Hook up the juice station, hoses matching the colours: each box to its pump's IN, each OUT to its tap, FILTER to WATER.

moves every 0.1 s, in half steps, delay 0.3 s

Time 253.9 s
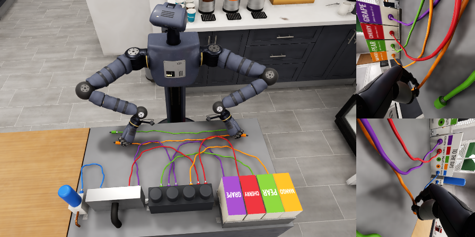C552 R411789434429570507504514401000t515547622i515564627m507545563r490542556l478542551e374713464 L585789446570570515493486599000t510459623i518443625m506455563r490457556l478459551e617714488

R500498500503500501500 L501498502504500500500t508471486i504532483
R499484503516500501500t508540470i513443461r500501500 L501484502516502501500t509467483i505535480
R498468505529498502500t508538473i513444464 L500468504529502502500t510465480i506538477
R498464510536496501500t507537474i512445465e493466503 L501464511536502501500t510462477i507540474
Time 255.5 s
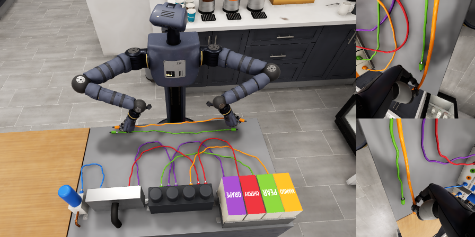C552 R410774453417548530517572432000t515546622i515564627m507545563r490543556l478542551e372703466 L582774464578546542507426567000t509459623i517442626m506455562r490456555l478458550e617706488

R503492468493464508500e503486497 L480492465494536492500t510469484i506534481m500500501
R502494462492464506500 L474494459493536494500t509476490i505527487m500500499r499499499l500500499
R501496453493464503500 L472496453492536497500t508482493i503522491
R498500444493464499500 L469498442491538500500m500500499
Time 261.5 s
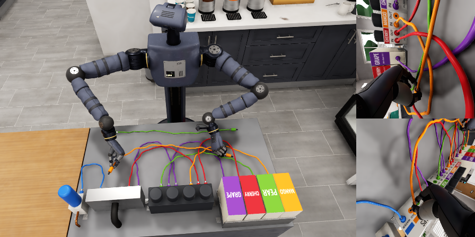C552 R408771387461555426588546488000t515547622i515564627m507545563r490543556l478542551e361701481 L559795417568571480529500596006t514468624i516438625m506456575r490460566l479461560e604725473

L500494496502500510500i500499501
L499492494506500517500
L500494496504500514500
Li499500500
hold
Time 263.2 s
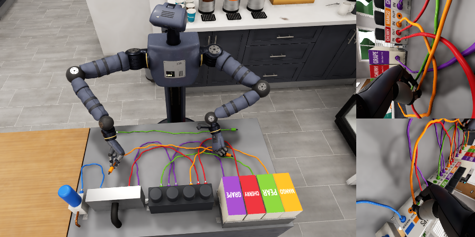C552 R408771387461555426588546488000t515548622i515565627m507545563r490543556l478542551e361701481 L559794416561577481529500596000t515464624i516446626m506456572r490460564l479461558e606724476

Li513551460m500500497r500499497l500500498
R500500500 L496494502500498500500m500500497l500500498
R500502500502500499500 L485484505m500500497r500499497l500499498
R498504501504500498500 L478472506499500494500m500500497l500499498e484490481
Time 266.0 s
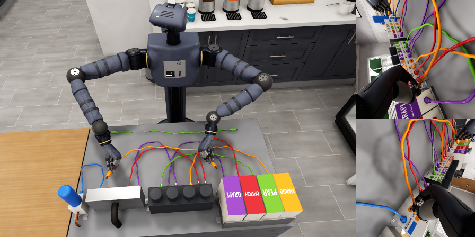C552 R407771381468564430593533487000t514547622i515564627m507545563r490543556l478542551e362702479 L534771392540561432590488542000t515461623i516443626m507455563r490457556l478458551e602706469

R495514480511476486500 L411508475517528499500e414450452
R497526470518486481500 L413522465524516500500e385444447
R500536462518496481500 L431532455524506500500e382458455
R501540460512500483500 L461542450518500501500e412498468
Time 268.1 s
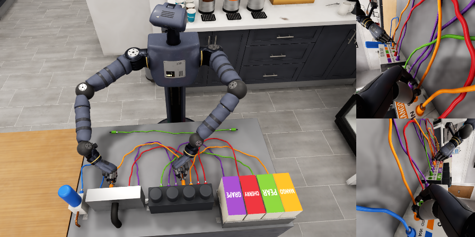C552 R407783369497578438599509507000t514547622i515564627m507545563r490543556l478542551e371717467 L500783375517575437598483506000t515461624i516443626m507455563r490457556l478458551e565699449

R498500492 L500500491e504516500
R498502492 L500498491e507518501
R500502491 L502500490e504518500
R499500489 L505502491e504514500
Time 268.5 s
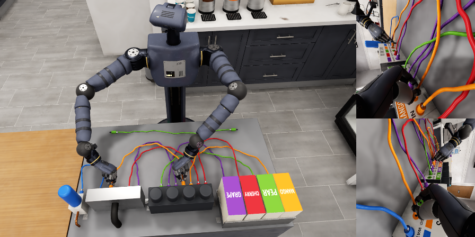C552 R406782367497578438599509507000t514547622i515564627m507545563r490543556l478542551e373717466 L500783373517575437598482506000t515461624i516443626m507455563r490457556l478458551e566701449

R495502489 L505500491e502510499
R493506490
R494506492
hold
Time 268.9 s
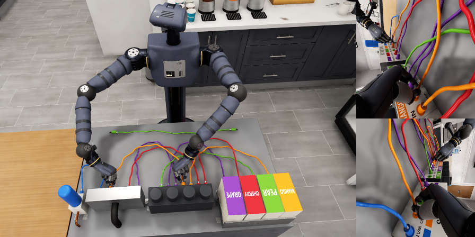C552 R406782365497579438599509507000t514547622i515564627m507545563r490543556l478542551e374718464 L500783372517576437598483506000t515461624i516443626m507455563r490457556l478458551e567704449

hold
R493504485 L507504486
R487506477 L510506478
R489506467 L511506466
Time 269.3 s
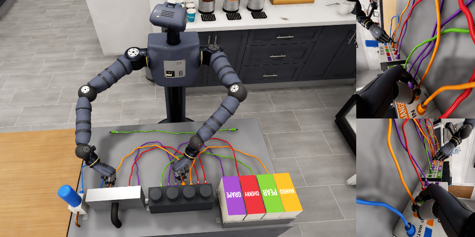C552 R405783365498579438599509507000t514547622i515564627m507545563r490543556l478542551e375718464 L500783372517575437598483506000t515461624i516443626m507455563r490457556l478458551e567705449

R492506464 L512504459
R494502459 L514502454
R495504456 L517504450
R494508463 L517508455
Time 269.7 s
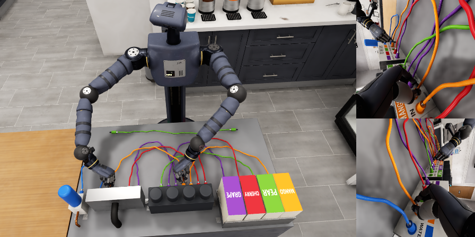C552 R404784363498579439599509508000t515547622i516565627m507545563r490543556l478542551e378720462 L501784370517576437598483505000t515461624i516443626m507455563r490457556l478458551e567707449

hold
R494510463 L517510457497496499500
hold
hold
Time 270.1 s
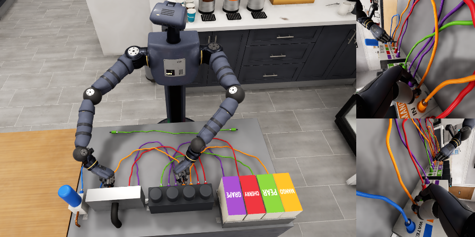C552 R404783362499579439599508509000t515548622i516565627m507545563r490543556l478542551e382721459 L501783368516576437598483505000t516461624i517443626m507455563r490457556l478458551e566711449

R497506475 L511506471
R499504487 L506504484e502474499
R498502496 L502502495e497468499
R499500503 L499500503
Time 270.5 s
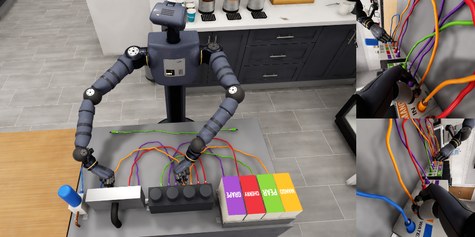C552 R404783362499579439599508509000t516548622i517565627m507545563r490543556l478542551e382721458 L501783368516576438598483505000t517460623i517442626m507455563r490457556l478458551e566711449

R501498502
L502500499
R500498500 L500500500
hold
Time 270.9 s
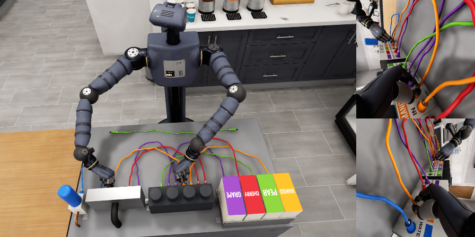C552 R404784362498579438599509508000t514548622i516565627m507545563r490543556l478542551e377719462 L501783369517576437598483506000t516460623i516442626m507455563r490457556l478458551e566705448

R500498500500502500500
hold
hold
Rt507532479i511448471 Lt505462478
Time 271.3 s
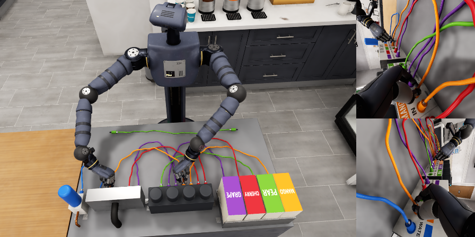C552 R404784363498579438599509507000t514548622i515565627m507545563r490543556l478542551e377719462 L501783369518576437598483507000t516460623i516442626m507455563r490457556l478458551e566705449

R501498502t505522487i508457480m500500502r500499502l500499501 L500500500t503471485i507535481m500500502r500501502l500501501
Rt503501498i503478493m500498507r500499504l501499503 Lt501491496i503514494m500501504r500502506l501502505
Rt502486502i501496498m500499507r500497507l501497506 Lt499506501i500497499m500502509l501502507
Rt502486502i500500498m500499504r500498507l501498507 Lt499508501i499495499m500501505
Rt502487502m499500502r500499505 Lt499508501i499495499r500500502l500501504
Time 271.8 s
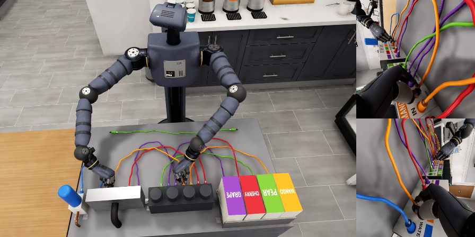C552 R405784363497579438599509507000t513547622i515564627m507545563r490543556l478542551e377719463 L501783369518576437598483506000t516461624i516443626m507455563r490458556l478458551e566705449

Rt500494501m499500502l500500502 Li499496500m500500502r500500502l500500502
Rt500499500i500497498r500500502l500500501 Lt500501500i500499500r500500502
Ri500496498m500500502r500500501 Lr500500502
R498496501t500501500i500495499m500500502 L500496500m500500502r500500502
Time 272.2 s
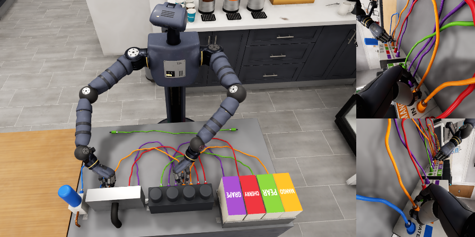C552 R405784363497579438599509507007t515532624i515565626m507544570r490540564l479539559e376719463 L501783369518576437598483507005t515468624i516439625m507456570r490459562l479461558e566705449

R499490503t500501500i500495499m500500502 L501490502
R498480505i501494499 L501480506
R497470512499504498500i501493499m500500501 L504470514499498503500
R498464529500510496500 L514464531498492505500
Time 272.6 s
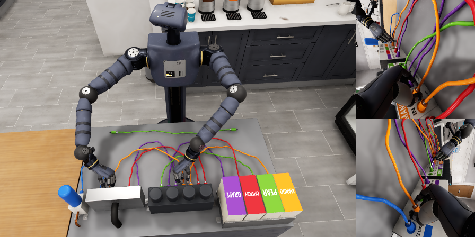C552 R404783363497579438599509506009t515531624i515565625m506544573r490540566l478539559e376719463 L501783369518576437598483507007t515469624i516437625m507457573r490459565l478460559e566705449

R500460548500516496500i500500501 L525462550499484507500
R500464571498524501500i500503501 L536466569500476504500
R501470583497530503500 L545472578498472501500
R503480582499530507500 L547480578498470496500
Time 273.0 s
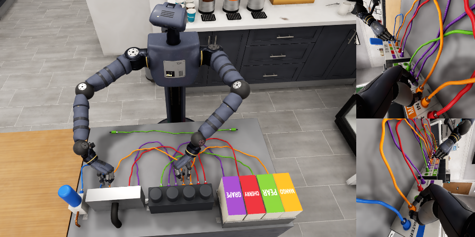C552 R404777367495579438600507501005t515531624i516559625m506544574r490540566l478539559e372716467 L502777373518575437598485510007t515469624i516437625m507457574r490459565l478460559e570700450

R502488576502530508500i499501500 L543486570499470494500
R502494572502528510500 L541492565501472493500e531494519
R503496569503528512500 L540496563503472492500e523488516
R502496567502530514500 L541496565504472489500
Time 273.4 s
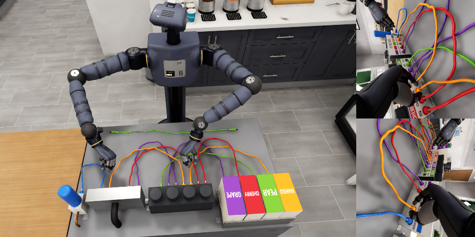C552 R403771384479577440597511480006t515531624i516562625m506544574r490540566l478539559e360707482 L512771390531575441594485530007t515469624i516437625m507457574r490459565l478460559e585699456

R501496568503532516500 L544498568505472487500
R499496569505534515500e492500521 L547498569507470486500
R499500569508534516500e496496511 L546500567509470487500
R500500566508532518500 L545502565509470487500
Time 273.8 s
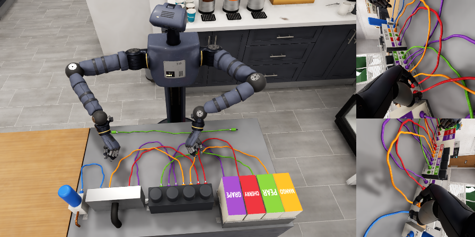C552 R403770399461575447590520461006t515532624i515562625m506544574r490540566l478539559e356704492 L521770404546573450585479548007t515469624i516438625m507457574r490459565l478460559e590698460

R502502565510532517500 L546504562511470486500
R503502563512532516500 L547504560511470486500
R500504562515532517500 L547506558513470485500
R500504562515530517500 L547506558514470487500e496492500
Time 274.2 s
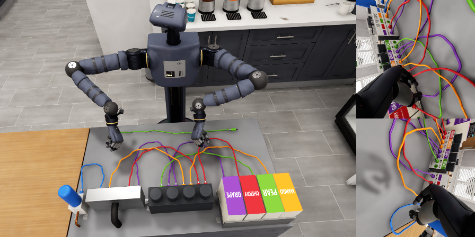C552 R402770414441571463575532442006t515532624i515562625m506544574r490540566l478539559e354704495 L532770419562571466570469564007t515469624i516438625m507457574r490459565l478460559e592696462

R501506559516530517500 L546506556516470486500
R499508555517530514500 L547506553516472488500
R498508554517530514500 L546510552516472488500
R500510553519530513500e523490459 L547512549516472491500
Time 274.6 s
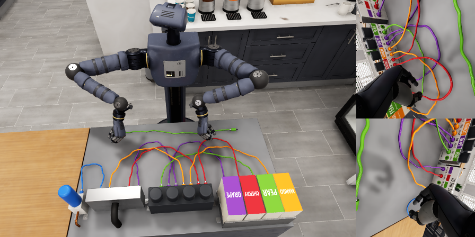C552 R401770428426566484556546431006t515532624i515562625m506544574r490540566l478539559e356703490 L543770432574566487552457574007t515469624i516438625m507457574r490459565l478460559e593695463

R498512549521530512500 L549512548516472492500
R499514545520530510500 L550512545516472492500
R499518545519530509500 L551516543516470492500
R497522541517530508500 L553522539513470494500
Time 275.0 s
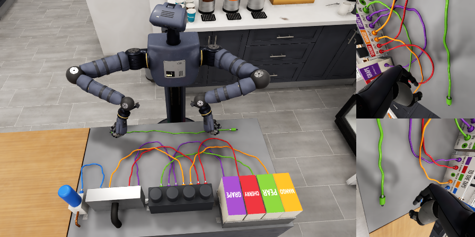C552 R401772441419558510535560428006t515532624i515562625m506544574r490540566l478539559e360702482 L553772444579561510532445577007t515469624i516438625m507457574r490459565l478460559e595696464

R495528537511532506500 L556528536505470497500e534514531
R496530530501530502500 L554530532493472499500
R498528521488522499500 L541528523478478501500
R498524514477514497500 L525524515470486501500
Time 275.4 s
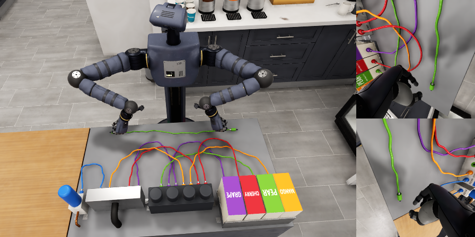C552 R400776451421550535515571431006t515532624i515562625m506544574r490540566l478539559e364703476 L564776454576555533513436576007t515469624i516438625m507457574r490459565l478460559e601699469

R498518510471510498500 L513518509465492501500
R498514505469506499500 L510512507462496500500
R499512503469502499500 L507512506462496500500
R500510504469502499500e493506510 L504510505465498501500e501516502
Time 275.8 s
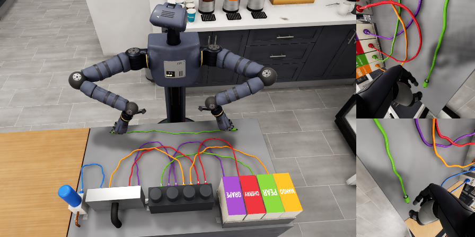C552 R400782455427555541504563423006t515532624i515562625m506544574r490540566l478539559e364706476 L571782458571561534501450586007t515469624i516438625m507457574r490459565l478460559e608703476

R500508504473502499500 L500508504470500501500
R501506502478500499500 L499506503475500498500
R501504502485500500500 L499506503482500499500
R501502502491500500500 L501502502489500501500
